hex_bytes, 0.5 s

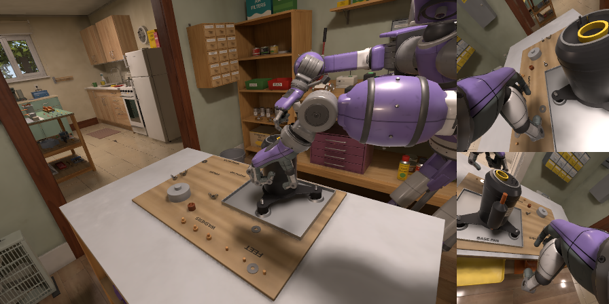R 185 285 809, 0 100 2, -94 1 -35, 35, tips 16 13 112, 15 82 117, 6 44 74, -10 40 66. L 68 320 483, 1 100 0, 92 -1 -40, 31, tips 16 -14 111, 16 -77 109, 6 -44 75, -10 -40 66. Base. Camera 454, -5 40 92, 99 13 0

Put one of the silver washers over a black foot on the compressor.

800800800800800800C137FF8427F080F7907D28008008008008008006BB62AB827FB7FC8CACD98017CA7FA8058287F68008007F48008007F4800800800
